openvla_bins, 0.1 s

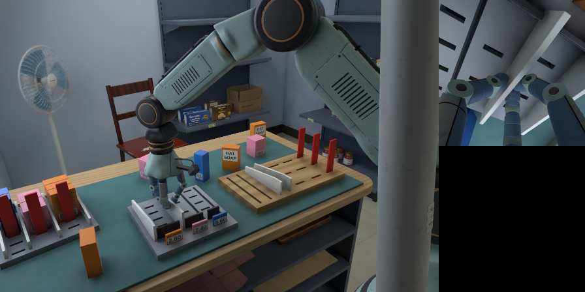R -133 147 825, 3 92 39, -85 23 -47, 0, tips 0 -12 146, 5 4 146, -5 4 145. Base. Camera 1378, -3 -92 -40

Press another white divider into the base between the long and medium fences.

128 128 128 128 128 128 62 128 128 128 128 128 128 128 128 128 128 128 128
